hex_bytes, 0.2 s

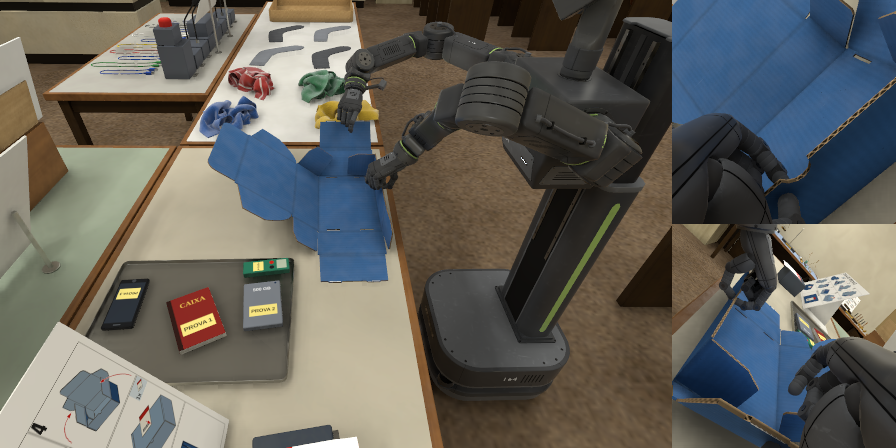R 50 532 1037, -11 96 -24, -17 -26 -95, 26, tips 14 13 90, 13 66 92, 5 37 62, -8 33 55, -18 33 50. L 115 588 824, -1 100 0, 100 1 2, 0, tips 15 -29 89, 17 -41 90, 5 -38 52, -8 -35 47, -18 -34 43. Base. Camera 642, 1 65 76, 100 -1 0

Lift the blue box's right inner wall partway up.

83797F7AA800800800B14800800800800800800800800800800800800800800800800800800800800800FFF800800800800800800800800800800800800800800800800800800
